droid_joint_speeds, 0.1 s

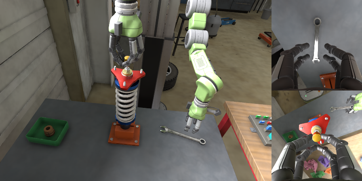R joints -13 30 69 17 114 155 53, 604 -72 442, 0 1 -100, 28 96 1, 16, tips 18 -16 146, 18 16 146, -18 5 146, -18 -5 146. L joints 5 10 25 54 146 107 -50, 540 241 101, 0 0 -100, 98 -18 0, 40, tips 18 28 146, 18 -28 146, -18 -28 146, -18 28 146. Torso joints 833. Base. Camera 1073 21 726, -75 -8 -65, -16 98 6

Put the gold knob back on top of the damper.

[0.00, -0.01, -0.02, 0.03, 0.01, -0.02, 0.02, 0.99, 0.000, 0.000, 0.000, 0.000, 0.000, 0.000, 0.000, 0.000, 0.000, 0.000, 0.000, 0.000, 0.00, -0.01, 0.00, 0.01, 0.00, 0.00, 0.00, 0.68, 0.000, 0.000, 0.000, 0.000, 0.000, 0.000, 0.000, 0.000, 0.000, 0.000, 0.000, 0.000, 0.000, 0.000, 0.000, 0.00]
